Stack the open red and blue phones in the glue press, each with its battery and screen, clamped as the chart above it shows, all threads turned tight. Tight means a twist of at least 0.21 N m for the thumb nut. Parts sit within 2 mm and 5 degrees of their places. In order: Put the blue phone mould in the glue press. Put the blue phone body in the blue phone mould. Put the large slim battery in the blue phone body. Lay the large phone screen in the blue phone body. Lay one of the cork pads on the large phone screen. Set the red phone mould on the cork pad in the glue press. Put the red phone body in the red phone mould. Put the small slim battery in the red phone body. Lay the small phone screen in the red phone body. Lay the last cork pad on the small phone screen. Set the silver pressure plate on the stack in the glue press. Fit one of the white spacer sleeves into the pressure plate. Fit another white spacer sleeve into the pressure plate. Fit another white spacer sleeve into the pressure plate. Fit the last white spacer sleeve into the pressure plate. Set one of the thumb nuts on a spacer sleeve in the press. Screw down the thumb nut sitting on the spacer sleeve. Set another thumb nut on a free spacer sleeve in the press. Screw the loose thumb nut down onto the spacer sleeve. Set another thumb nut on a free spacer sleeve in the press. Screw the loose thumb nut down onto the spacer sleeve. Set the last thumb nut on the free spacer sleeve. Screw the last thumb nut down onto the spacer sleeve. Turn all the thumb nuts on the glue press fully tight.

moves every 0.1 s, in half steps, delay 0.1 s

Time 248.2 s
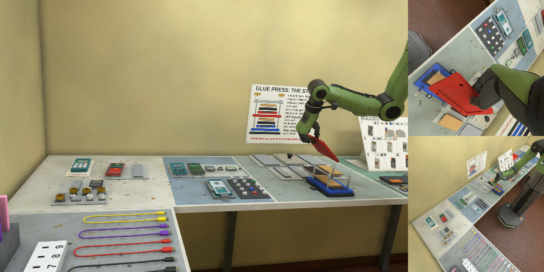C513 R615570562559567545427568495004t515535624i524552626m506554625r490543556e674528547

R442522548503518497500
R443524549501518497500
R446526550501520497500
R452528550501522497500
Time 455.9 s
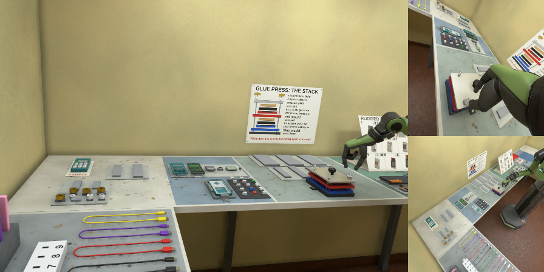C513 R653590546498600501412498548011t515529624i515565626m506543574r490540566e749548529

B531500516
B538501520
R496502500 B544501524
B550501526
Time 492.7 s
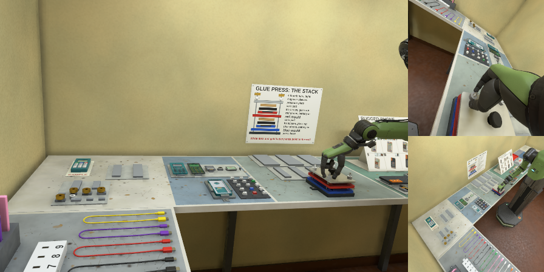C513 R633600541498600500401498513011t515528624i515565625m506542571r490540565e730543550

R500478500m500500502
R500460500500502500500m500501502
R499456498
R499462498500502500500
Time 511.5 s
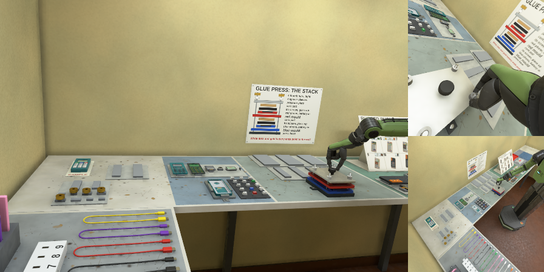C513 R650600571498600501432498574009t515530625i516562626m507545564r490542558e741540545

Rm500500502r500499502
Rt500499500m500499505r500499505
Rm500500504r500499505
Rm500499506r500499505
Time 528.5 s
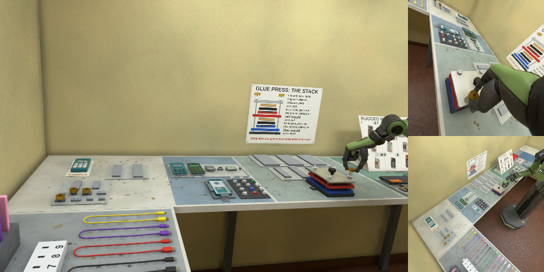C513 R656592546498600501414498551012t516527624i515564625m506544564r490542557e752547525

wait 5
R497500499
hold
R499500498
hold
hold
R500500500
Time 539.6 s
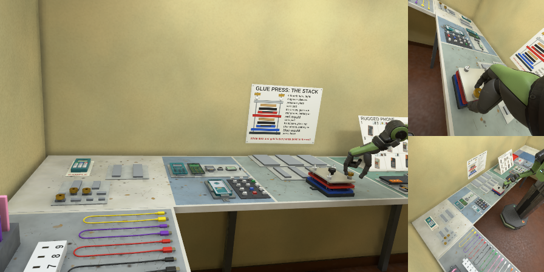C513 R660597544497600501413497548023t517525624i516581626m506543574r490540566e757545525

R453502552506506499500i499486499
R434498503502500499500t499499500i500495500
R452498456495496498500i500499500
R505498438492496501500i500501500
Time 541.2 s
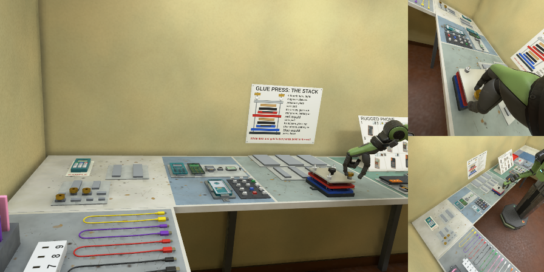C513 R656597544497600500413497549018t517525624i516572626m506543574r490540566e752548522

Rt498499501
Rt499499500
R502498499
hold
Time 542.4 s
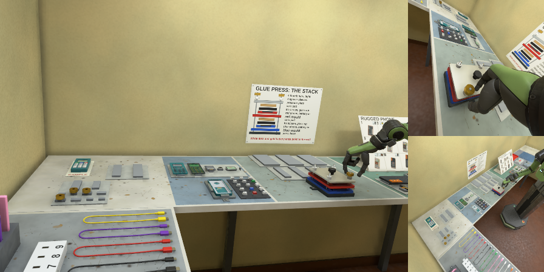C513 R656597550497600503414496550019t515524624i515570625m506543574r490540566e752547528

R449498459496496500500
R495498465
R530496489t515512501
R532500503500502500500t510513499
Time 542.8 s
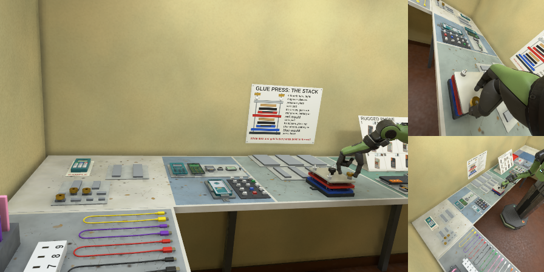C513 R654597545497600501413497549021t514521625i515570625m506543574r490540566e750549522

Rt504506499
Rt499500500
Rt497498500
R501498497t497498500
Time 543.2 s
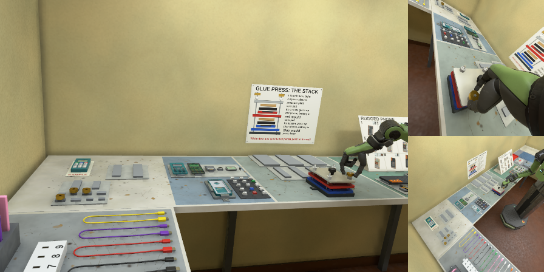C513 R655598545498600501413498549017t517525624i515570625m506543574r490540566e751548523

Rt498499500
R501498502t499499500i500501500
R501484502
R500468500500502500500
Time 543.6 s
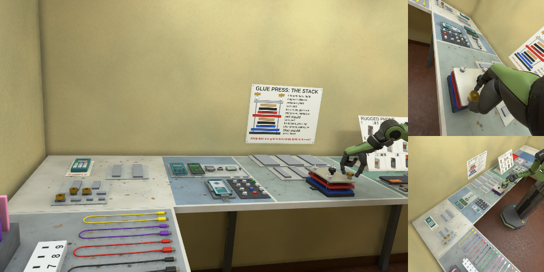C513 R656596546498600501413497550019t515524624i515571625m506543574r490540566e752548524

R500462500500504500500
R500466500i500499500
R500480500500502500500
hold
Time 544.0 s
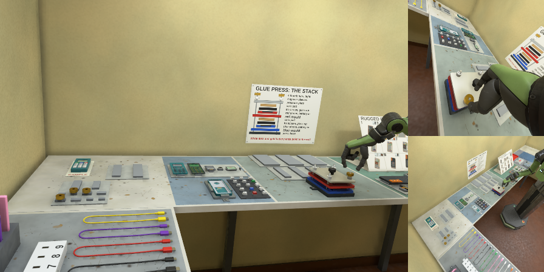C513 R656590546498600501414497551019t515524624i515570625m506543574r490540566e752547526

hold
hold
B502500504
B510500514
B520500529
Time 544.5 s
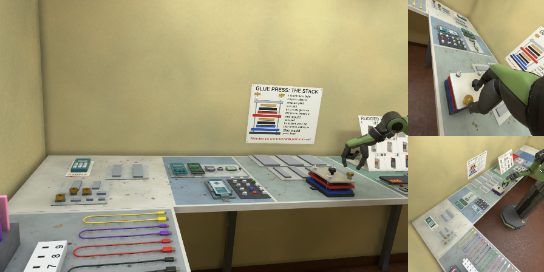C513 R655589545497600501414497551019t515524624i515570625m506543574r490540566e749547527

R493502499 B530501544
B539502557
R493502499 B546503565
B549503570
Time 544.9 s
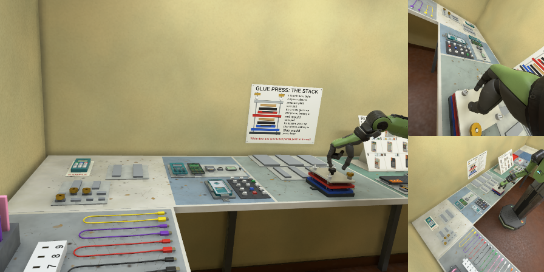C513 R631589539497600500408497538019t515524624i515570625m506543574r490540566e724548535

B551503573
B551503573
B548503569
B543503562
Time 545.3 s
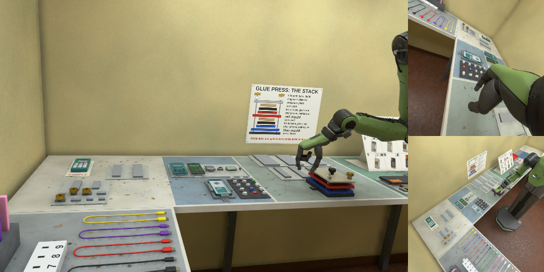C513 R595590523498600500402498518019t515524624i515570625m506543574r490540566e688548539

B536502551
B527501537
B516501523
R505498502 B507501510
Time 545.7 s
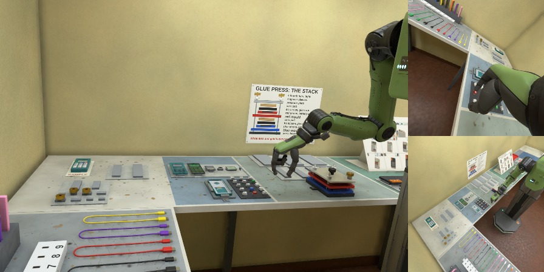C513 R574590509498600500400498504019t515524624i515570625m506543574r490540566e667548538

R506498504 B507501504
B515501505
B527501510
B537501514
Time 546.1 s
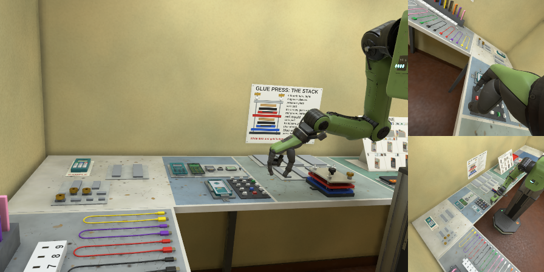C513 R570589506497600499400497502019t515524624i515570625m506543574r490540566e659547537

B546501517
B554501520
B561502523
B565502526
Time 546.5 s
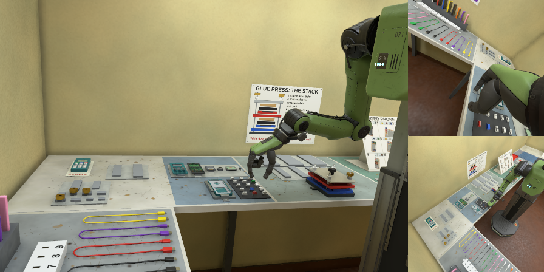C513 R547589496497600499400497496019t515524624i515570625m506543574r490540566e634547531

B568502527
B569502527
B568502528
B566502527
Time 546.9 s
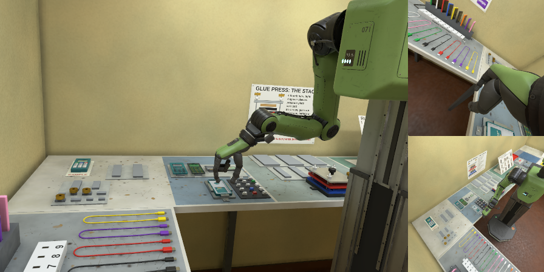C513 R516590479498600499401498488019t515524624i515570625m506543574r490540566e600547521

B561502525
B556501522
R502498499 B549501518
B540501516
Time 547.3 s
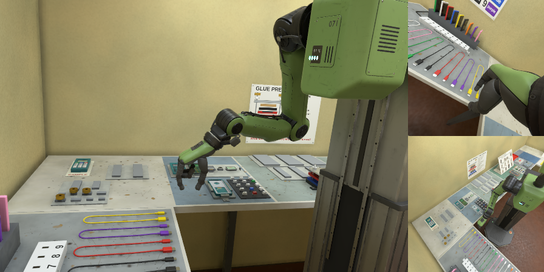C513 R491590462498600499402498480019t515524624i515570625m506543574r490540566e573548511

R503498501 B530501513
B520501507
B509500502
hold
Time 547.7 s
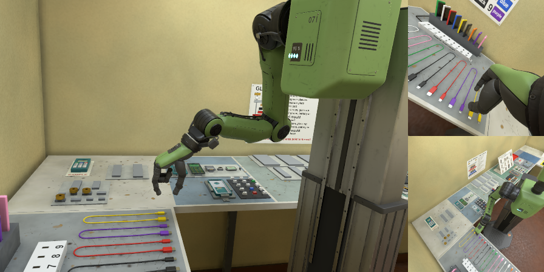C513 R479590453498600499403498477019t515524624i515570625m506543574r490540566e562548506

hold
hold
hold
hold
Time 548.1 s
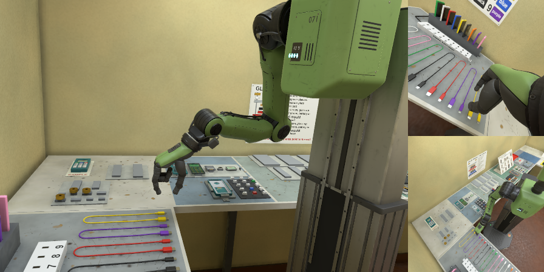C513 R480589454498600499403497477019t515524624i515570625m506543574r490540566e563547506

hold
hold
hold
hold
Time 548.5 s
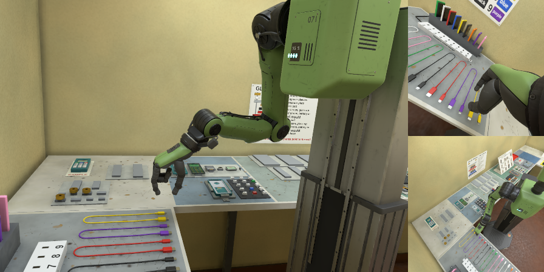C513 R480590453498600499403497477019t515524624i515570625m506543574r490540566e562547506

R477504512500508500500
R451508528500518500500
R430512540500526500500
R417514546500532500500
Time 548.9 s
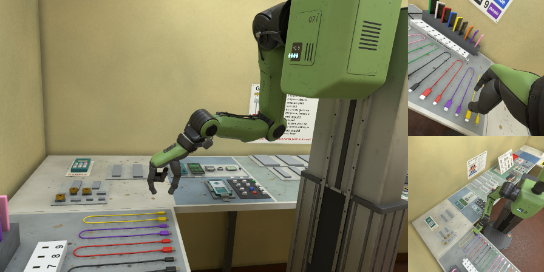C513 R474591457498600499401498485019t515524624i515570625m506543574r490540566e554547509

R410514549500534500500
R409512552500536500500
R410512553500536500500
R408512554500536500500
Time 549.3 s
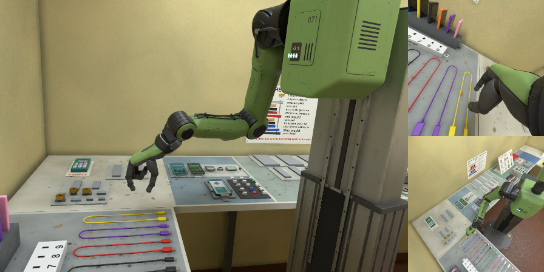C513 R455594467498600499401498511019t515524624i515570625m506543574r490540566e539547509

R408512554500534500500
R408512554501532502500
R410512553501530502500
R411512555500528500500
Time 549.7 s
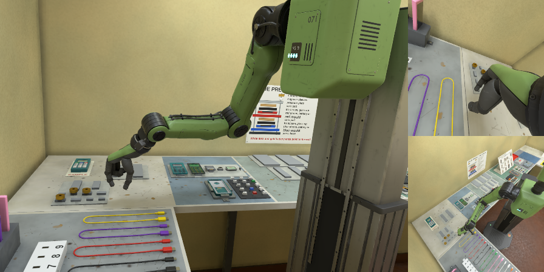C513 R436597478498600500406498535019t515524624i515570625m506543574r490540566e524546505

R411512555502524499500
R410512553503518501500
R417512550501514502500
R428510545501510502500
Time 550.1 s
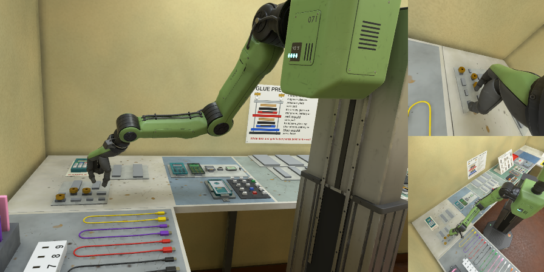C513 R417601489498600500413498550019t515524624i515570625m506543574r490540566e508543498

R444510536
R458512528
R475518518501498502500
R489520509501496502500
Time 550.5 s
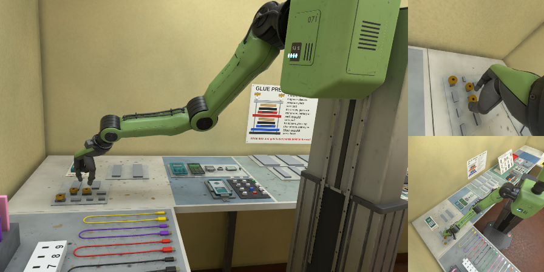C513 R406604496498600501415498553019t515524624i515570625m506543574r490540566e499539494

R498514505500496500500
R499504503
hold
hold
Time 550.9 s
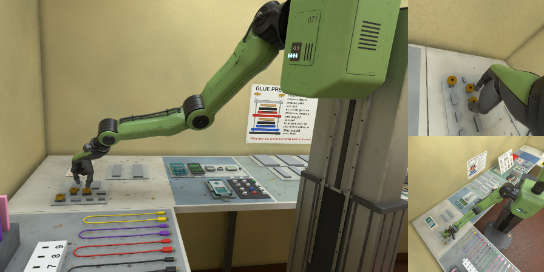C513 R405606497498600501414498551019t515524624i515570625m506543574r490540566e498539493

hold
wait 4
R506508508500502500500
R509516516
R508524518
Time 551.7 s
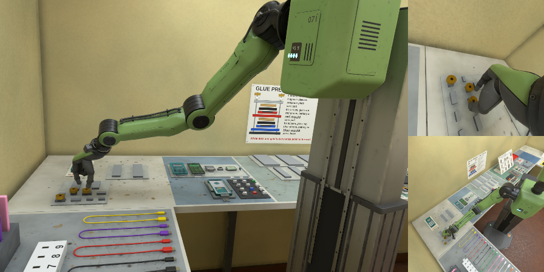C513 R406608498498600501414498552019t515524624i515570625m506543574r490540566e499539493

R507524515
R503524507500496500500
R501522502500494500500
R500512500
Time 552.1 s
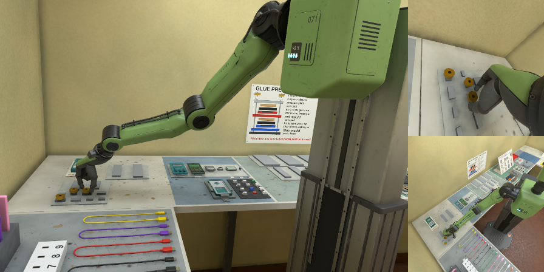C513 R406613500498600501413498550019t515524624i515570625m506543574r490540566e498539492

hold
hold
Rt500504500i500495500
hold
Ri500495500
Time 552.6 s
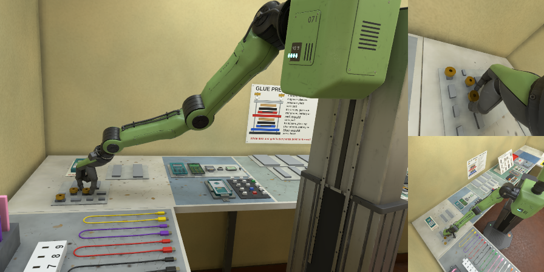C513 R406614500498600501413498550016t515525624i515568625m506543574r490540566e498539492

Rt500504500i500495500
Rt500502500i500496499m500500499
Rt500503499m500500497r500500498
Rt500506499i500494499r500500497
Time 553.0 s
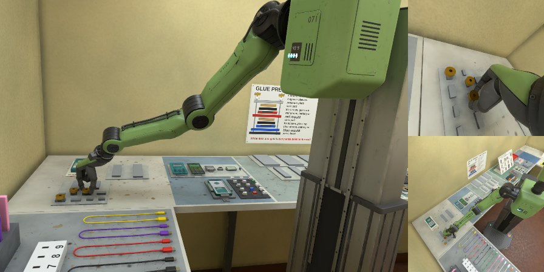C513 R406614500498600501413498550014t515526624i515565625m506543573r490540566e498539492

Rm500500497
Rm500500497r500500497
Rr500501498
hold
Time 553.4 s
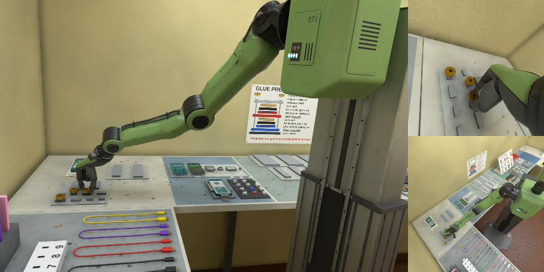C513 R406614500498600501413498550013t515527624i515565626m506544569r490541561e498539492

hold
hold
hold
hold
hold
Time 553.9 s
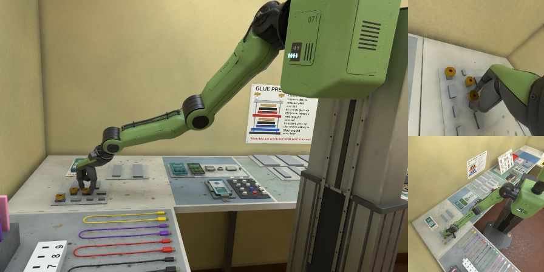C513 R406614500498600501413498550013t515527624i515565626m506544569r490541561e498539492

R500474500500508500500
R502446499500514500500
R513438494500514500500
R529448487500512500500
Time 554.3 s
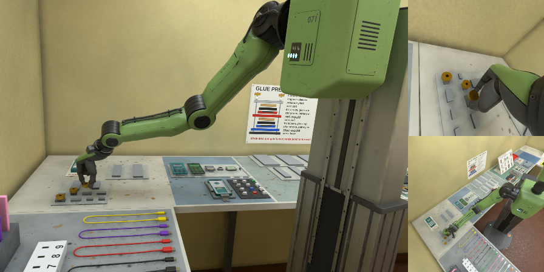C513 R407605500498600501417498556013t515527624i515565626m506544569r490541561e501539496

R552462479500508500500t500506499i501494498m500500499r500500499
R572472470t500507499i501493498m500500498r500501498
R590476462500498500500t500508498
R598474459500494500500i501493498m500500498r500501498
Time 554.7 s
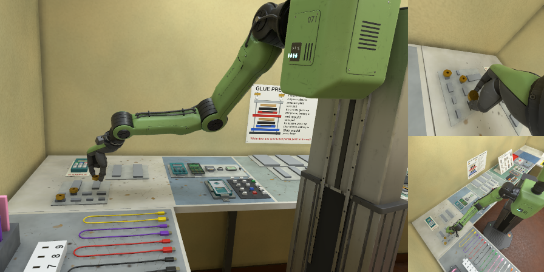C513 R422598494497600501419497559012t515527625i515564626m507544568r490542560e513543505

R601474457499488498500m500501498r500500498
R599476456499484498500t501508498m500501498r500500498
R589478460499480498500
R579482465499478498500
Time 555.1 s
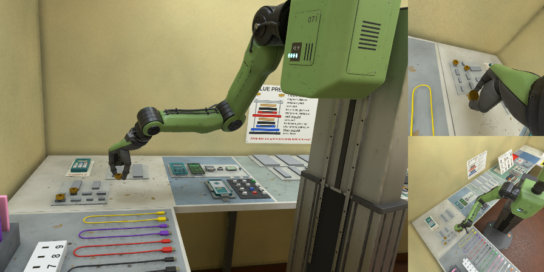C513 R442592486497600501413497550012t515528624i515565625m507545565r490542558e528542514

R565486469499480498500
R550490475499484498500
R528494485
R510500493500496500500
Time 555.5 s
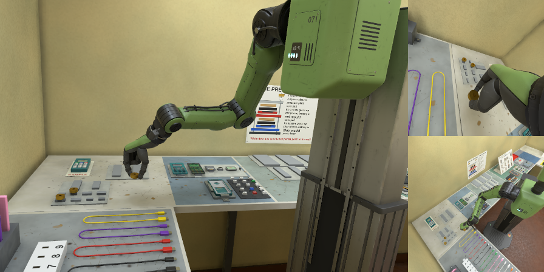C513 R453589482498600501408498540012t515528624i515565625m507545565r490542557e535541519

hold
hold
hold
hold
hold
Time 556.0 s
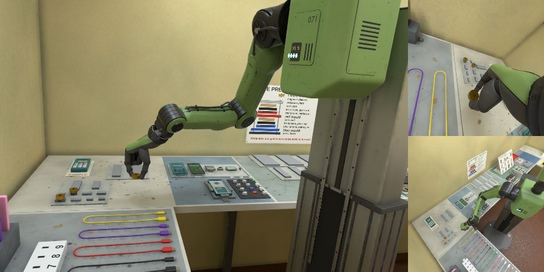C513 R453590481498600500408498539012t515528624i515565625m507545565r490542557e536541519

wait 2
B498500499
R501500497500500500500 B493500497
R502500499 B486500493
B478500489
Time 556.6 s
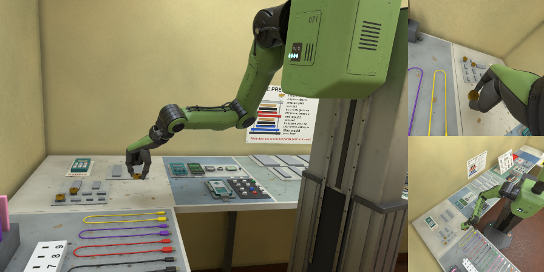C513 R455590483498600500408498540012t515528624i515565625m507545565r490542557e539541520

B470500485
B462501482
B455501478
B450501476
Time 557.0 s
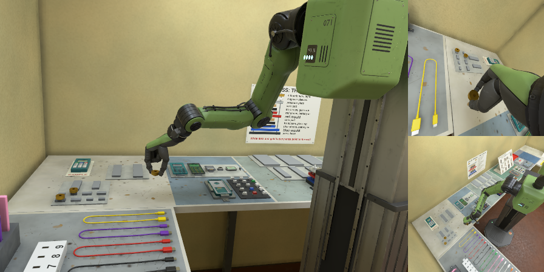C513 R472590497498600500411498545012t515528624i515565625m507545565r490542557e557541529

B445501475
R503498501 B440502471
B435502469
B432502468
